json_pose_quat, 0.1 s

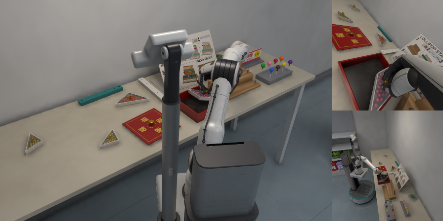R 667 -140 92, -1 3 -100, 50 86 2, 4, tips 21 52 176, 34 79 178, 8 77 177, -15 61 79, -31 59 72. Base. Camera -815 257 1045, 81 -9 -58, -11 -99 1
{"arm": {"position": [0.667, -0.140, 0.092], "rotation": [0.008, -0.261, -0.965, -0.013], "gripper": 0.004, "thumb": [0.021, 0.052, 0.176], "index": [0.034, 0.079, 0.178], "middle": [0.008, 0.077, 0.177], "ring": [-0.015, 0.061, 0.079], "little": [-0.031, 0.059, 0.072]}, "base": [0.000, 0.000, 0.000]}

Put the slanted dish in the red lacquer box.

{"arm": {"position": [0.667, -0.140, 0.076], "rotation": [0.007, -0.261, -0.965, -0.013], "gripper": 0.000, "thumb": [0.022, 0.062, 0.174], "index": [0.033, 0.073, 0.176], "middle": [0.008, 0.073, 0.175]}}
